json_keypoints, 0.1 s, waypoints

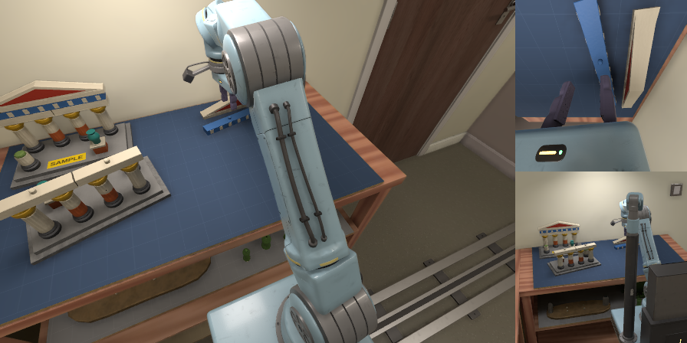R 640 -5 101, -1 0 -100, 98 21 -1, 41. Base. Camera 12 155 505, 61 -25 -75, -39 -92 0
{"arm": {"points": [641.0, -6.0, 221.3, 610.2, -11.8, 101.5, 670.1, 0.8, 101.1]}, "base": [0.0, 0.0, 0.000]}

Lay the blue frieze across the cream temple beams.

{"arm": {"points": [652.2, -27.1, 209.2, 622.5, -33.1, 89.1, 682.2, -19.6, 89.3]}, "base": [0.0, 0.3, 0.000]}
